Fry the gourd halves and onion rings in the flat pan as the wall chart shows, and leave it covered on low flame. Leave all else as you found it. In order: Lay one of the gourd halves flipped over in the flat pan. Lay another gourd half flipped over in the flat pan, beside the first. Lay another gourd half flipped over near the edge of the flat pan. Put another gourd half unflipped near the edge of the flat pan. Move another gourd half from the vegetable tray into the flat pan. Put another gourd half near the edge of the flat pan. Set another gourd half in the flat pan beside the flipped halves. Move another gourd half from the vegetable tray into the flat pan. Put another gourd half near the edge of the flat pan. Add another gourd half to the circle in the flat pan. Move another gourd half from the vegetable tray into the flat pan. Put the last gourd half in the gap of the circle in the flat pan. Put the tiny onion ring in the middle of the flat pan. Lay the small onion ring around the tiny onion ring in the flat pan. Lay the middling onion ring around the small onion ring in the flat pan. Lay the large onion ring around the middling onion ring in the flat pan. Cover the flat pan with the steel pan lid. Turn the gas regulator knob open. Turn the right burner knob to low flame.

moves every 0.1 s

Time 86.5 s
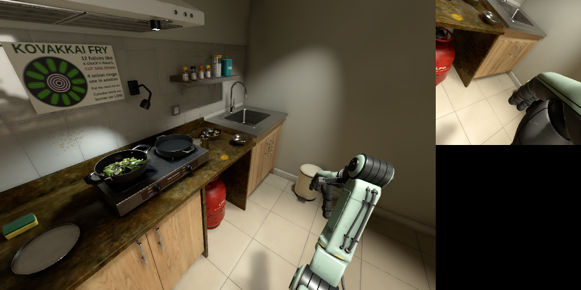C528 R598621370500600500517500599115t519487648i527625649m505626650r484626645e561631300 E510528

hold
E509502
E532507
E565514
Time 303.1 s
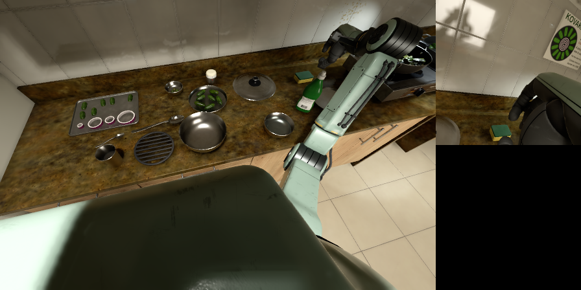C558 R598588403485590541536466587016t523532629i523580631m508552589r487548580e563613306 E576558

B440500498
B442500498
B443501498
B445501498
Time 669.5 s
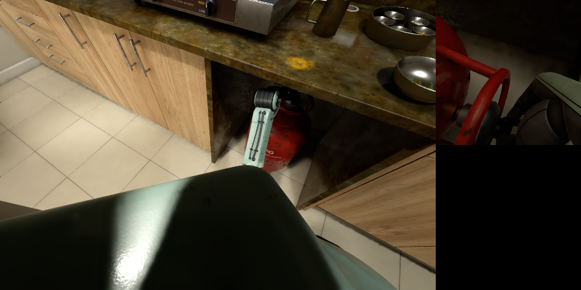C558 R586626398590541518480500598000t520543648i522567650m508552580r487549572e527647290 E576558

R501501496500480500500i508462479m500500497r500501497
R501501495500480500500
R501501495500480500500m500501498r500501498
R502501495499480501500
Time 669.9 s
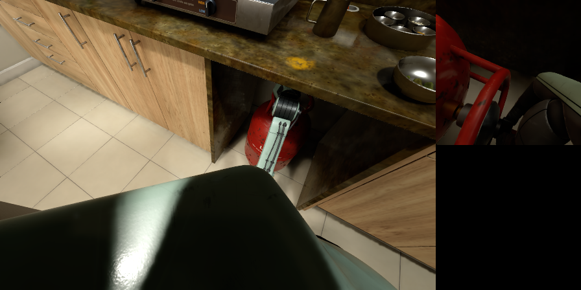C558 R587626398580540545451500587000t520543648i522567650m508553577r487550569e532650284 E576558

R502501495499480501500m500501499r499502499
R502501495500480500500
R502501495500480500500
R503501495499481500500
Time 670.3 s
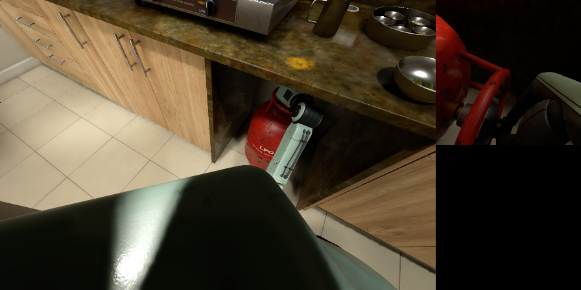C558 R587626398565540565429500571000t520543648i522567650m508554576r486552568e538650281 E576558

R503501495499480500500
R503501495500480501500
R504501495500480501500
R504501495499480500500
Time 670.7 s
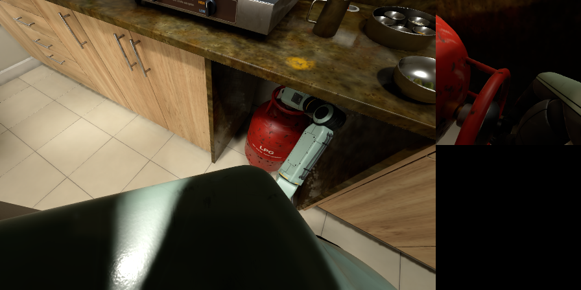C558 R587626398544540580412500548000t520543648i522567650m508554576r486552568e546647281 E576558

R504501496499480500500
R505501496499480500500
R505501496500480500500
R505501496500481500500
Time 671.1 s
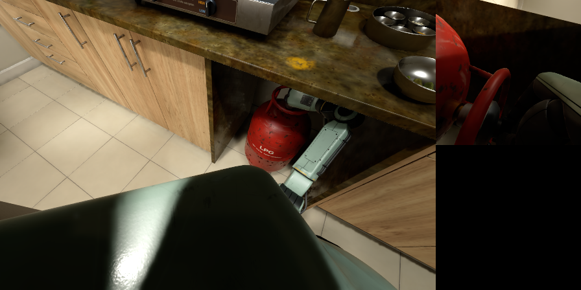C558 R587626398521540589403500523000t520543648i522567650m508554576r486552568e555641285 E576558

R505501496499481500500
R506501496499480500500
R506501496499480500500
R506501497499480500500
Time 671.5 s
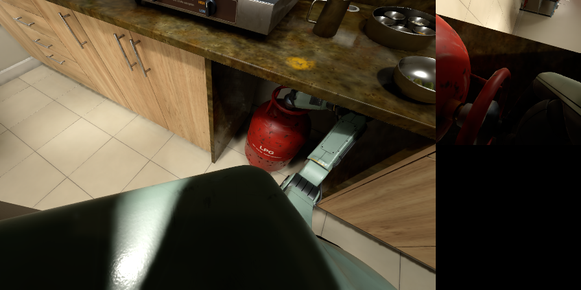C558 R588626398497540591400500496000t520543648i522569650m508554576r486552568e565632290 E576558

R505500496499484500500
hold
Rt503535484
R503501497500495501500
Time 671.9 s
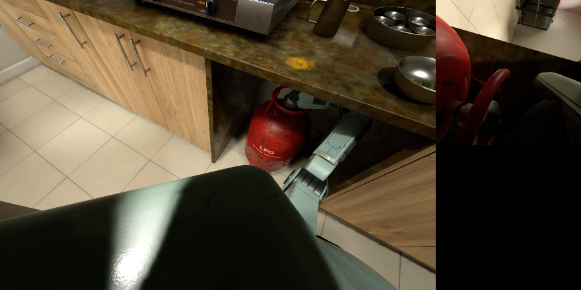C558 R588626398490541591401501489000t521543648i521571650m508554576r486552568e568627293 E576558

hold
hold
hold
R501501499500498500500t501518494i504477492
R500500499500500500500t501500500i500499500
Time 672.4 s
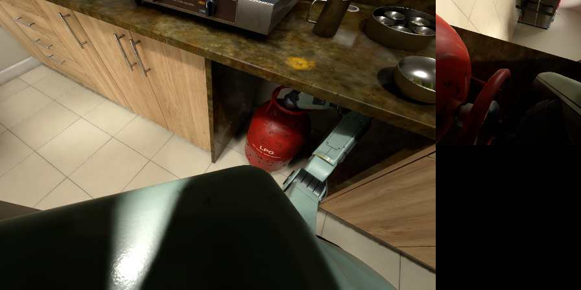C557 R588626398492540591400501491001t520542648i521571650m508554576r486552568e568628293 E576558

R499498496500500500500t500499500i500501500
R496496491499500501500
R493493485499502501500t500500499
R490491481501504501500t500499500i500499500
